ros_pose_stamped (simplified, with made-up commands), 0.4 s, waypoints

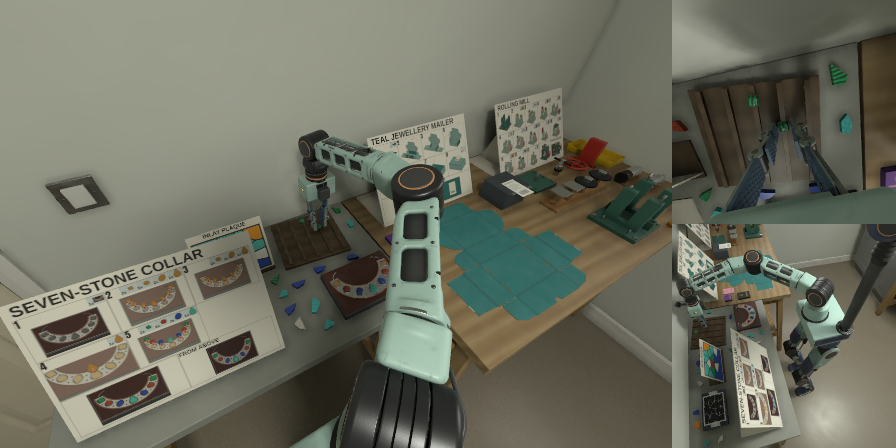R 643 -196 901, 1 0 -100, 5 -100 0, 23. Base. Head -29 43. Camera -7 95 1557, 64 -35 -68, -48 -88 0
pose: {position: {x: 0.6433, y: -0.1956, z: 0.9015}, orientation: {x: -1.000, y: -0.025, z: -0.004, w: 0.000}}
gripper: {position: 0.0232}
base: {forward: 0.0000, left: 0.0000, turn_left: 0.000}
head: {pan: -0.501, tilt: 0.752}

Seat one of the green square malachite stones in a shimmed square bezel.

pose: {position: {x: 0.6434, y: -0.1958, z: 0.8960}, orientation: {x: -1.000, y: -0.027, z: -0.004, w: 0.000}}
base: {forward: -0.0001, left: 0.0000, turn_left: 0.000}
